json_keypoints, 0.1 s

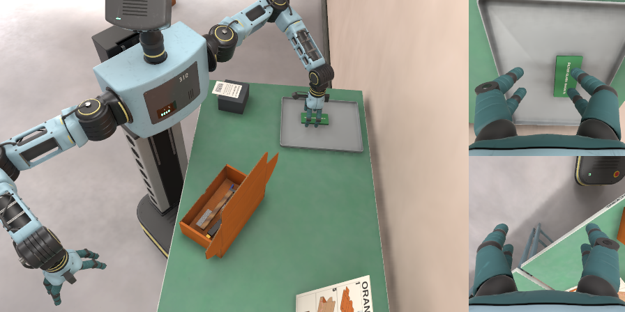R 330 -518 242, 0 0 -100, 0 100 0, 112, tips 19 -66 131, 19 66 131, -19 66 131, -19 -66 131. L 319 483 78, 0 0 -100, -68 74 0, 69, tips 19 43 131, 19 -43 131, -19 -43 131, -19 43 131. Base. Camera 826 -413 1220, -42 39 -82, 69 73 0
{"right": {"points": [329.6, -517.9, 361.8, 329.6, -583.9, 241.8, 329.4, -452.2, 241.7], "thumb": [18.9, -65.8, 131.0], "index": [18.6, 66.2, 130.8], "middle": [-18.6, 66.2, 131.0], "ring": [-18.6, -66.2, 131.1]}, "left": {"points": [319.1, 483.3, 198.5, 289.2, 515.7, 78.3, 349.5, 449.9, 78.7], "thumb": [18.7, 42.9, 130.8], "index": [18.6, -42.6, 131.4], "middle": [-18.6, -42.9, 130.9], "ring": [-18.6, 42.7, 131.0]}, "base": [0.0, 0.0, 0.000]}

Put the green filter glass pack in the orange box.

{"right": {"thumb": [18.8, -65.3, 130.8], "middle": [-18.6, 66.2, 131.1], "ring": [-18.6, -66.1, 131.2]}, "left": {"points": [313.6, 511.6, 193.1, 283.6, 544.4, 72.9, 343.8, 477.9, 73.2], "thumb": [18.7, 42.8, 130.6], "index": [18.6, -43.0, 131.3], "middle": [-18.6, -42.5, 131.3], "ring": [-18.6, 42.7, 131.3]}, "base": [0.0, -0.1, 0.000]}
